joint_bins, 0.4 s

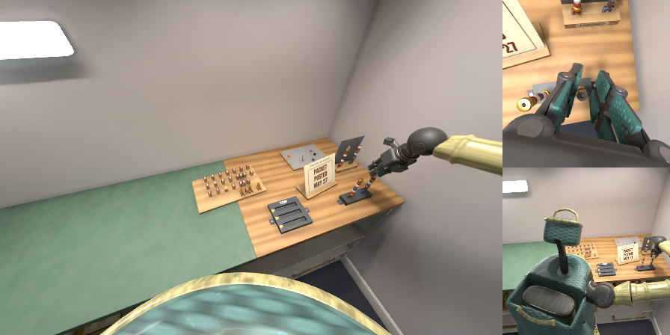R joints 135 70 38 113 85 56 -143, 730 -457 165, 40 3 -91, 7 -100 0, 22. Torso joints 665. Base. Camera 132 10 669, 73 10 -68, 14 -99 0

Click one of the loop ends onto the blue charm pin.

133 113 135 119 148 139 127 50 128 128 128 128
